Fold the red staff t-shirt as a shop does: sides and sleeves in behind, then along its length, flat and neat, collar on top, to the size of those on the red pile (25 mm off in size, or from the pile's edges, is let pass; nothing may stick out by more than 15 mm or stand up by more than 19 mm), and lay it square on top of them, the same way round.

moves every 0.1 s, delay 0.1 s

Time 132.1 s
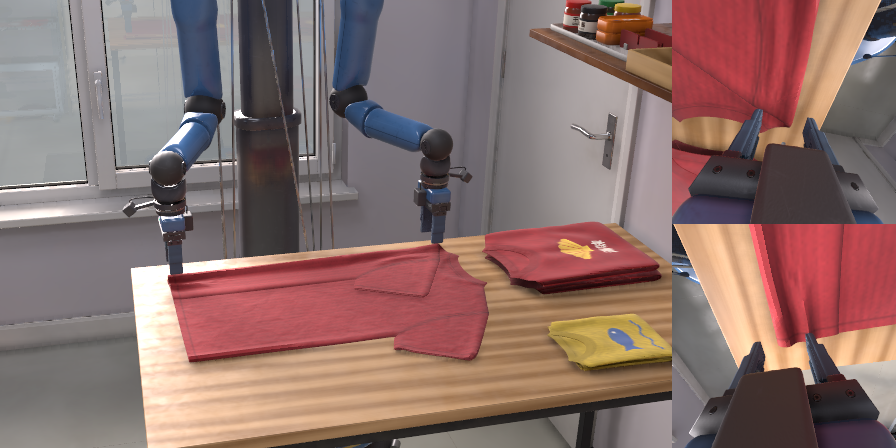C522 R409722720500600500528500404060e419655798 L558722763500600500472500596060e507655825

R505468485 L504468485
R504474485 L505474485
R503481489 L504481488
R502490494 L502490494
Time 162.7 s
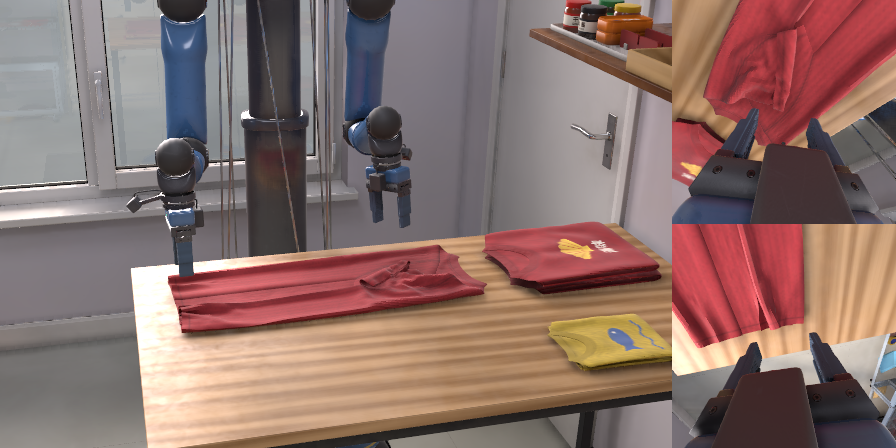C522 R422705677504599488528487405070e413673759 L531704737510599490428514568070e516673818

R507500507501503500500 L502500498500497500500
R510500509500504500500 L503500497500495500497
R513500513500507500500 L504500495500494501500
R517500515501508500493 L505499494500492501500
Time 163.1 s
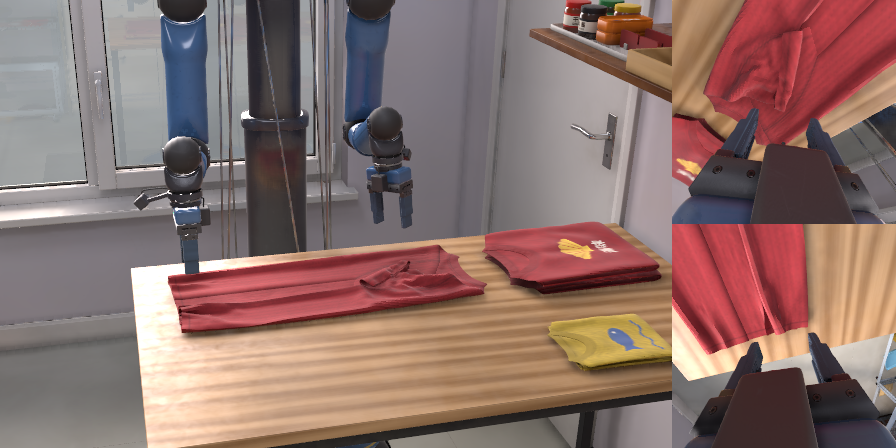C522 R426705680503599488522488403067e414673761 L532704736510599491424514564070e516674816

R520501518501510500500 L506500493500490501500
R523501521501511499494 L507501492500489501497
R526501524502513499500 L508501490500488501500
R529501526502515499493 L509501490500486502500
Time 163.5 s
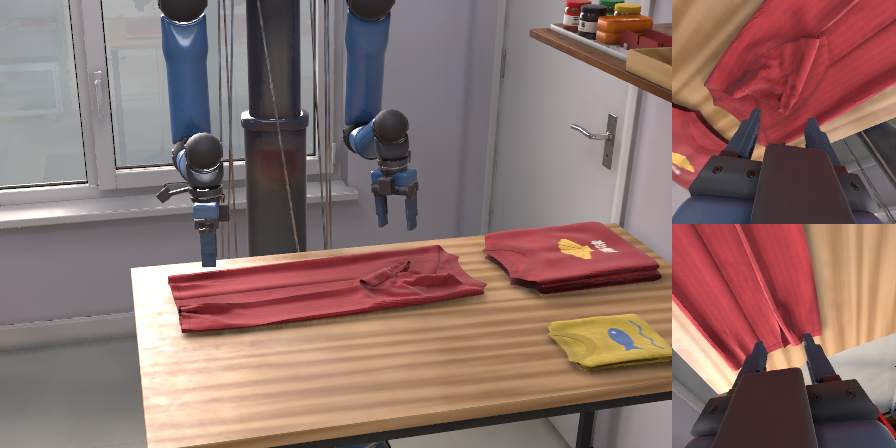C522 R435705689502599489506489401054e415674767 L535704733510599493415512551064e516674811

R530502528502515499500 L510502489500485502500
R530503528502516499494 L510503488500484502496
R529504527502517499500 L510504489500484502500
R529504527502517499493 L510504489500484501497
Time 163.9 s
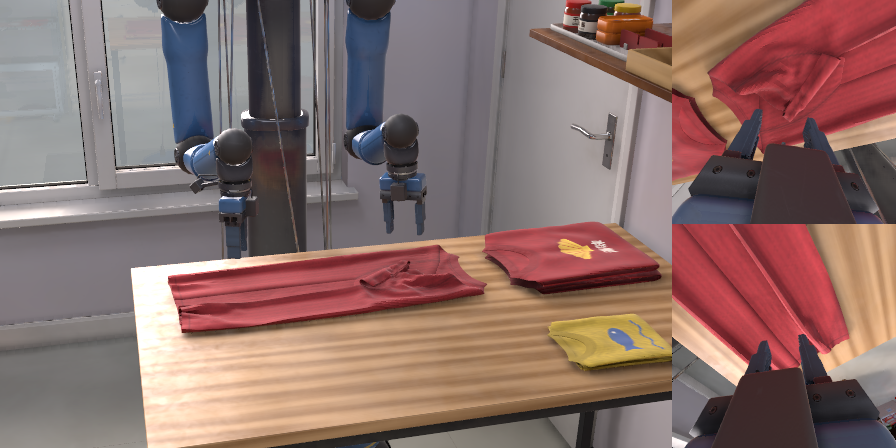C522 R447706699501600491485491401041e416675773 L538705728508600495406509533060e516675804

R528505526502517499500 L509504488500483501500
R527505525502516499494 L509504488500483502500
R526506525502516499500 L510505489500484502500
R525506524502517499494 L510506489500484502496
